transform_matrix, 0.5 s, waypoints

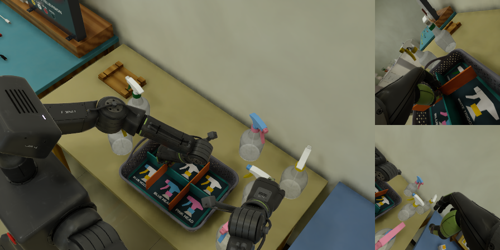R 443 -366 352, 29 1 -96, 90 34 28, 36, tips 15 21 124, 24 73 126, 6 73 125, -10 40 66, -21 39 60. L 452 10 82, -13 10 -99, 12 -99 -12, 0, tips 15 -43 124, 24 -54 126, 7 -54 125, -10 -43 56, -22 -42 51. Base. Camera -43 -572 1313, 43 43 -80, 73 -69 2
right matrix: -0.326 0.899 0.293 0.443 0.941 0.339 0.008 -0.366 -0.093 0.278 -0.956 0.352; gripper: 0.036; thumb: 0.015 0.021 0.124; index: 0.024 0.073 0.126; middle: 0.006 0.073 0.125; ring: -0.010 0.040 0.066; little: -0.021 0.039 0.060
left matrix: 0.983 0.123 -0.134 0.452 0.137 -0.986 0.099 0.010 -0.120 -0.116 -0.986 0.082; gripper: 0.000; thumb: 0.015 -0.043 0.124; index: 0.024 -0.054 0.126; middle: 0.007 -0.054 0.125; ring: -0.010 -0.043 0.056; little: -0.022 -0.042 0.051
base: 0.000 0.000 0.000

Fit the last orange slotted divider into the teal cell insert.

right matrix: -0.326 0.899 0.293 0.443 0.941 0.339 0.009 -0.366 -0.092 0.278 -0.956 0.352; index: 0.024 0.073 0.125
left matrix: 0.983 0.121 -0.136 0.449 0.134 -0.987 0.093 0.006 -0.123 -0.110 -0.986 0.063; thumb: 0.022 -0.084 0.098; index: 0.018 -0.032 0.114; middle: 0.004 -0.034 0.112; ring: -0.011 -0.042 0.056
